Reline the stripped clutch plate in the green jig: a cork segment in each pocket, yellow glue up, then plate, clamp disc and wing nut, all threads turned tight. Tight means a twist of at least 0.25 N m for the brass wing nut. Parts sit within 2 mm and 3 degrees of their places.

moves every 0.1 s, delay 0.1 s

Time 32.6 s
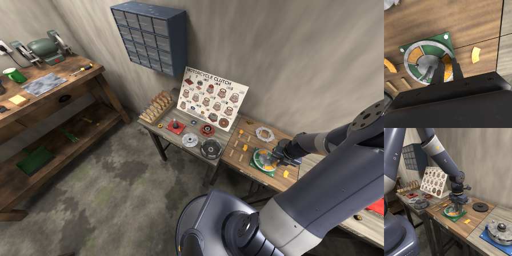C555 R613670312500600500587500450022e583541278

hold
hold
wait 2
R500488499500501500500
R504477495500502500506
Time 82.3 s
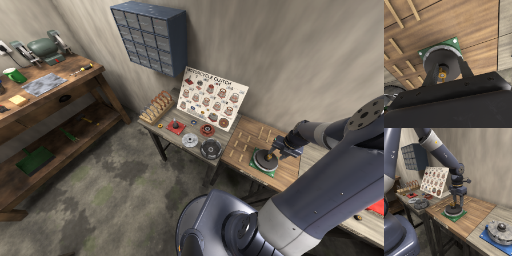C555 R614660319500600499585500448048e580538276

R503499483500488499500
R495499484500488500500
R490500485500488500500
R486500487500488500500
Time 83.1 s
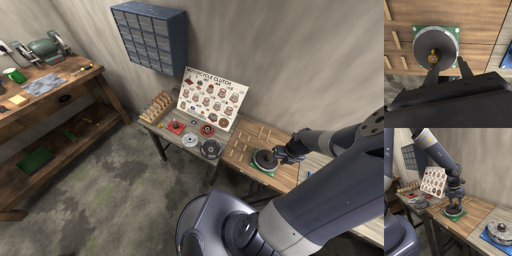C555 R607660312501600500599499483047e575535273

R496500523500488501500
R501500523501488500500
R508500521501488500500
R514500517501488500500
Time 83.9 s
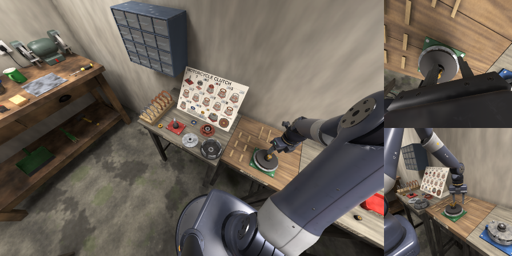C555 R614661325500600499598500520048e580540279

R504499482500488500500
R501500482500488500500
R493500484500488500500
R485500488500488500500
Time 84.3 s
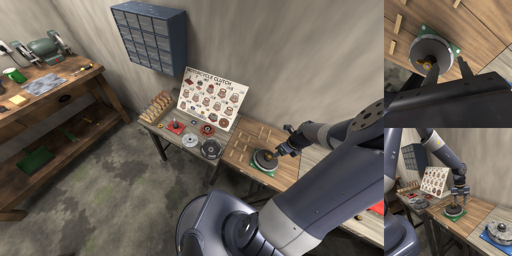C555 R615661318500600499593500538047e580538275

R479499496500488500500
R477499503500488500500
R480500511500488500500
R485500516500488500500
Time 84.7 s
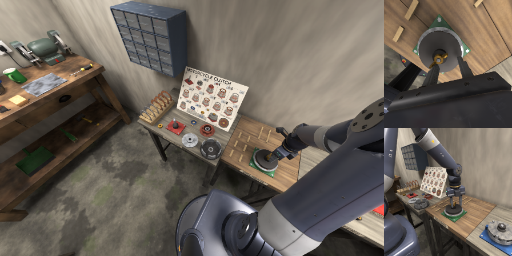C555 R607661318501600500584500554047e575536276

R490500520500488501500
R495500522500488501500
R503500521500488500500
R511500517501488500500
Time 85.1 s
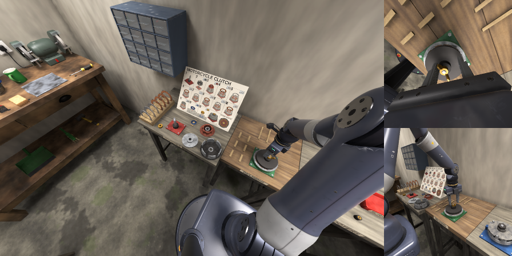C555 R604661326500600499572501569048e575539281

R516500507501488500500
R518499498501488500500
R517499493500488500500
R514500489500488500500
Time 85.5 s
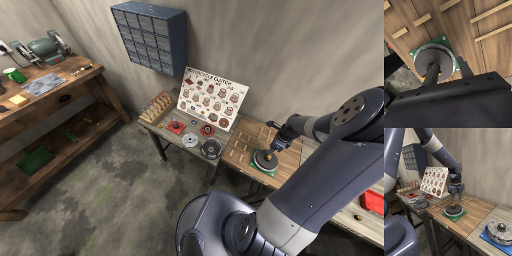C555 R610661329500600500558500581048e579540281

R507500484500488500500
R500499481500488500500
R491499482500488499500
R484500485500488500500
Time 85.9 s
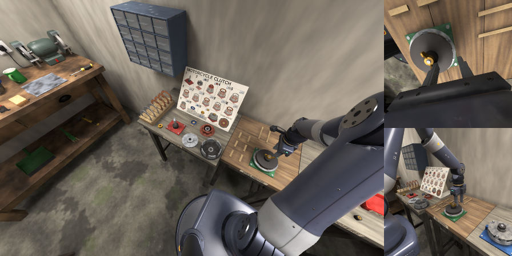C555 R612661323500600500543500590047e578538277

R479500492500488500500
R477499500500488500500
R477499506500488500500
R478500510500488501500
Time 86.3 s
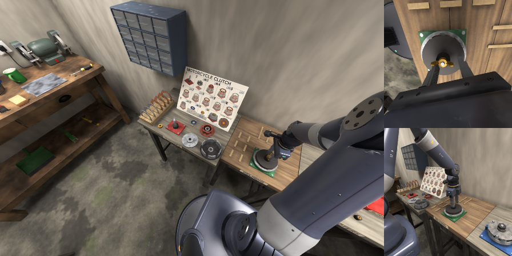C555 R604661321501600500525500597048e574536277

R485500515500488501500
R494500519500488500500
R504500518500488500500
R511500514501488500500
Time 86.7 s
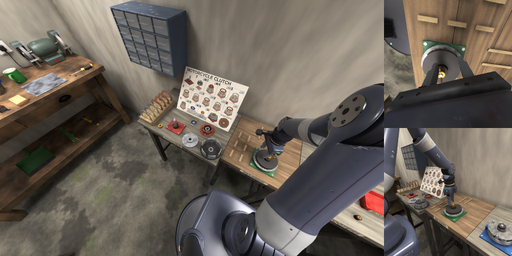C555 R599661328501600499506501600048e573538281

R515500508501489500500
R517500503500488500500
R517499497500488500500
R515499489500488500500
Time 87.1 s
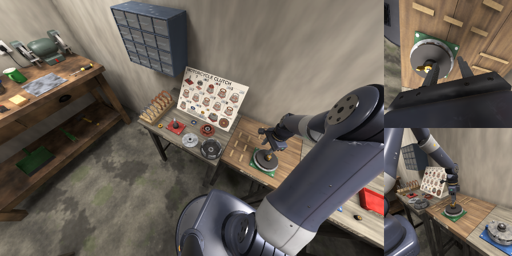C555 R605661330500600499488501599048e576540282

R509499483501488500500
R501500479501488500500
R492500480500488500500
R483500483499487500500
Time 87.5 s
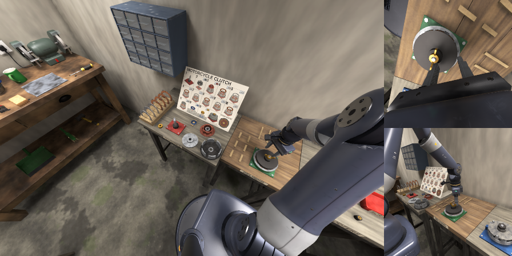C555 R607661324500600500470500595047e576538278

R479499487499488500500
R481499489500489500500
R496500492500493500500
R512500496
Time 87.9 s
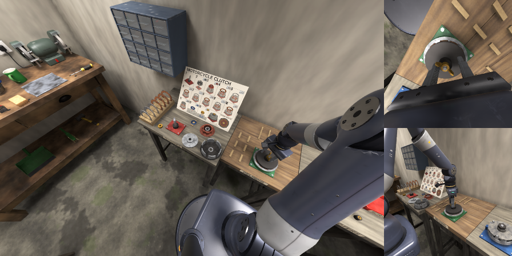C555 R600661319500600500454500589048e573536276

R513500499
hold
hold
R500499499500500500461
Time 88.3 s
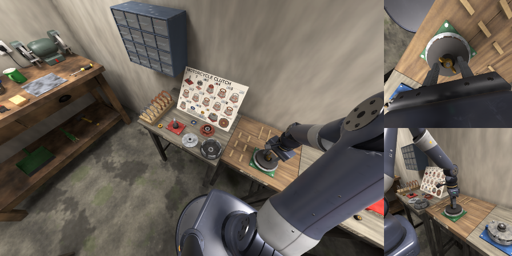C555 R604662318500600500453500588048e575536276

hold
hold
hold
hold
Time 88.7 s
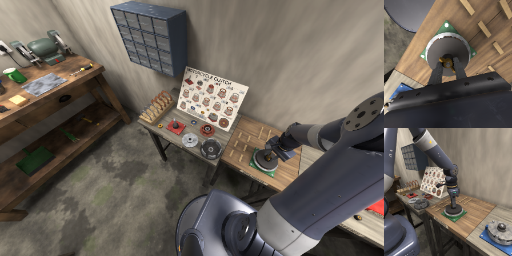C555 R604661318500600500453500588021e575536276

hold
hold
hold
R500500499500518500500
R500500499500536500500
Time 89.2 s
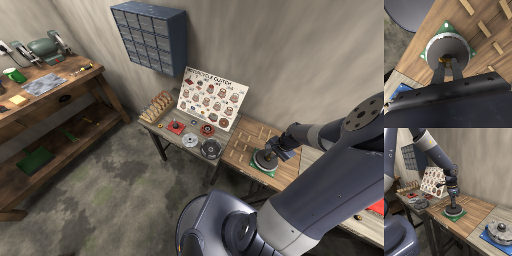C555 R604661318500600500456500590020e575536276

R500500500500542500500
R500500500500542500500
R500500500500542500500
R500500500499544500500
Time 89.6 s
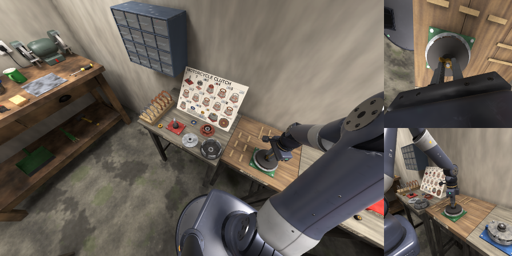C555 R604662318500600500519500598020e575536276

R500500500499543500500
R500500500500543500500
R500500500500542500500
R500500500500541500500
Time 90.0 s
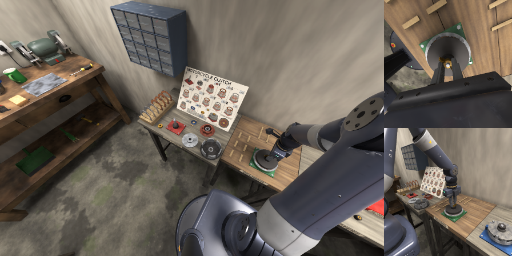C555 R604662318500600500574500567020e575536276

R500500500500537500500
R500500500500529500500
R500500500500517500500
hold
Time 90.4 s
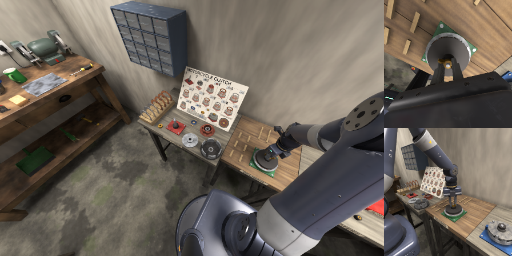C555 R604662318500600500597500526020e575536276

R500500500500504500500
hold
hold
R501500500500502500514
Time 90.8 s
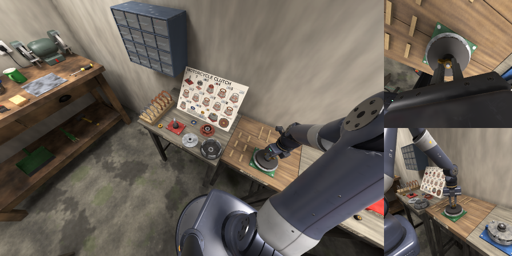C555 R604662318500600500597500524020e575536276

hold
hold
hold
R499498499
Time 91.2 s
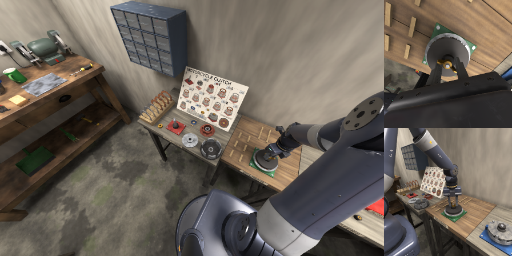C555 R604662318500600499597500522034e575536276

R499490499
R500480499
R500465499
R499454498500500500536
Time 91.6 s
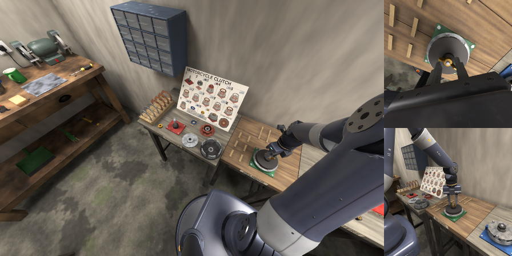C555 R604656318500600499598500522034e571533271

R493451490
R487457481
R485472477
R485488477
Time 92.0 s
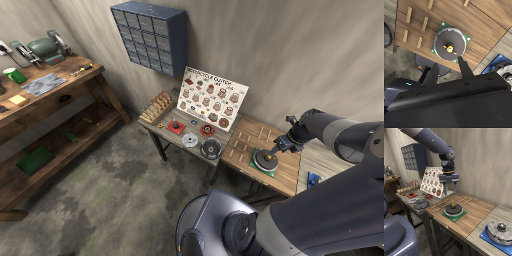C555 R600636313501600500598499522057e561526256

R489496483
R493499489
R497500494
R499500497
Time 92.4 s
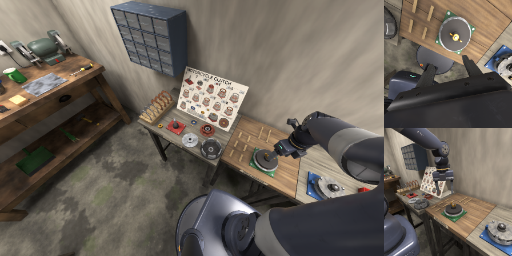C555 R596634306500600500598500522070e558525251

hold
hold
hold
hold
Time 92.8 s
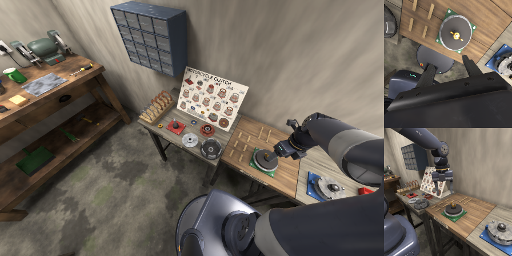C555 R595634306500600499598500522070e558525251

hold
hold
hold
hold
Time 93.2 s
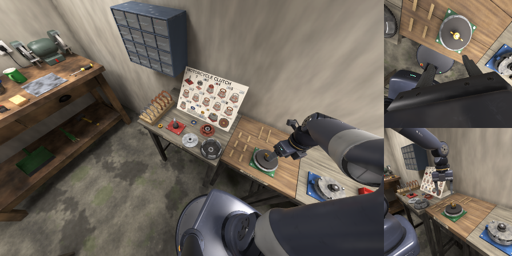C555 R595634306500600499598500522070e558525251

done
